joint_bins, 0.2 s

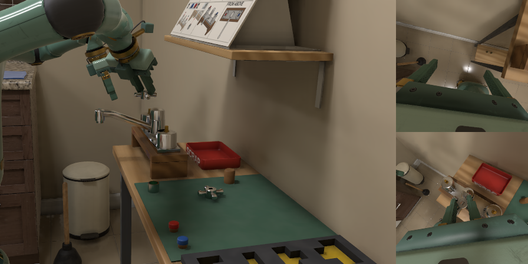R joints 129 42 -105 123 -114 59 27, 516 -63 196, 45 45 -77, 71 -70 1, 24. L joints 72 68 -48 129 112 -117 -87, 473 308 119, 34 0 -94, 0 -100 0, 110. Torso joints 229. Base. Camera 298 -1183 385, 30 92 -25, 95 -30 4

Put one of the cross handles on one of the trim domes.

121 99 127 115 113 126 151 0 128 128 128 128 128 128 128 255 128 128 128 128
